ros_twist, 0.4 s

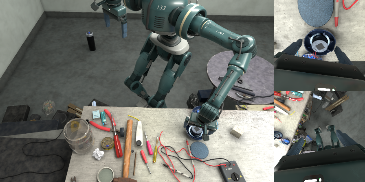R 414 40 1177, 0 0 -100, 0 -100 0, 110. L 354 559 839, -14 -8 -99, 46 -89 1, 110. Camera 898 690 1699, -44 -46 -77, -73 69 1

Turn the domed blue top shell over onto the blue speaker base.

right_twist: {linear: {x: 0.000, y: 0.000, z: 0.000}, angular: {x: 0.00, y: 0.00, z: 0.00}}
right_gripper: {position: 0.110}
left_twist: {linear: {x: 0.002, y: 0.000, z: -0.021}, angular: {x: 0.00, y: 0.00, z: 0.00}}
left_gripper: {position: 0.110}
